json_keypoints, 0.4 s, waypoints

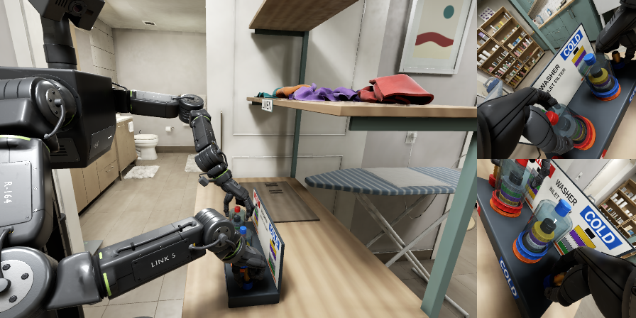R 492 -276 56, -1 0 -100, 95 31 -1, 19, tips 12 23 104, 20 54 105, 5 55 105, -8 34 52, -18 33 47. L 509 -79 122, -1 1 -100, -92 40 1, 50, tips 13 -8 105, 20 -71 105, 5 -70 105, -8 -33 52, -18 -33 47. Base. Camera 366 -722 493, 21 94 -27, 98 -21 2
{"right": {"points": [494.0, -275.2, 175.9, 473.9, -281.8, 56.2, 510.9, -269.7, 55.7], "thumb": [12.4, 23.1, 104.2], "index": [19.7, 54.0, 104.9], "middle": [4.7, 55.2, 105.3], "ring": [-8.0, 33.9, 51.7], "little": [-17.8, 33.4, 46.7]}, "left": {"points": [510.2, -79.6, 242.1, 477.3, -65.1, 122.4, 541.3, -92.7, 121.7], "thumb": [12.6, -8.2, 104.7], "index": [20.4, -70.8, 105.3], "middle": [4.5, -70.2, 105.3], "ring": [-8.2, -33.4, 51.8], "little": [-17.9, -33.3, 47.0]}, "base": [0.0, 0.0, 0.000]}

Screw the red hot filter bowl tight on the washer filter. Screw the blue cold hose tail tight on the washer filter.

{"right": {"points": [492.9, -276.1, 176.9, 481.7, -272.0, 56.9, 504.0, -281.1, 56.9], "thumb": [15.2, 45.1, 96.2], "index": [18.1, 43.5, 101.6], "middle": [4.4, 41.6, 99.5], "ring": [-8.0, 33.8, 49.5], "little": [-17.9, 34.4, 44.0]}, "left": {"points": [509.0, -78.8, 241.8, 496.5, -53.9, 121.9, 520.5, -103.0, 121.7], "thumb": [13.2, -31.1, 100.6], "index": [19.0, -56.3, 104.1], "middle": [4.9, -56.7, 102.9], "ring": [-8.2, -33.4, 49.5], "little": [-17.8, -33.4, 44.1]}, "base": [-0.1, -0.1, 0.000]}
